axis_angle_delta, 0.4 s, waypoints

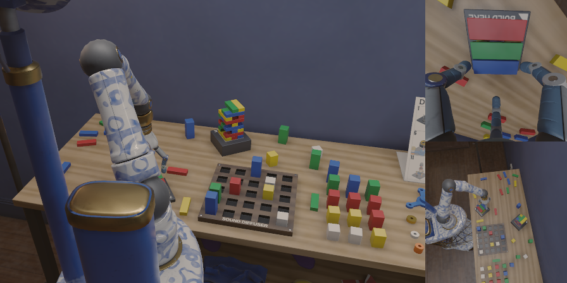R 450 92 69, -1 0 -100, 5 100 0, 94, tips 0 -57 147, 47 28 147, -45 26 147. Base. Camera -674 -199 915, 84 5 -54, 6 -100 0

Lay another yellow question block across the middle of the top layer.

position: -0.1 0.0 0.5; gripper: 10.0; thumb: 0.0 -0.1 0.0; index: 0.3 0.1 0.0; middle: -0.5 0.2 0.0
